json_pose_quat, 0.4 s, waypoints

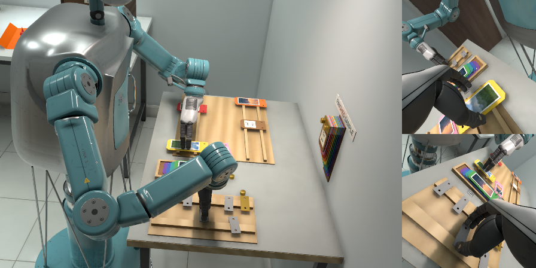R 415 -290 31, 1 -21 -98, -3 98 -21, 42, tips 15 18 124, 21 74 125, 4 76 125. L 340 17 42, 0 0 -100, -1 100 0, 65, tips 15 -7 125, 21 -87 126, 4 -87 126. Base. Camera 390 -1080 808, 0 83 -56, 100 5 7
{"right": {"position": [0.415, -0.290, 0.031], "rotation": [0.001, -0.014, 0.994, -0.107], "gripper": 0.042, "thumb": [0.015, 0.018, 0.124], "index": [0.021, 0.074, 0.125], "middle": [0.004, 0.076, 0.125]}, "left": {"position": [0.340, 0.017, 0.042], "rotation": [0.001, 0.005, -1.000, 0.002], "gripper": 0.065, "thumb": [0.015, -0.007, 0.125], "index": [0.021, -0.087, 0.126], "middle": [0.004, -0.087, 0.126]}, "base": [0.000, 0.000, 0.000]}

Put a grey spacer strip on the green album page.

{"right": {"position": [0.437, -0.162, 0.078], "rotation": [0.004, 0.000, 0.999, -0.039], "gripper": 0.027, "thumb": [0.016, 0.024, 0.123], "index": [0.021, 0.071, 0.124], "middle": [0.004, 0.074, 0.125]}, "left": {"thumb": [0.015, -0.007, 0.124], "index": [0.021, -0.086, 0.126]}}
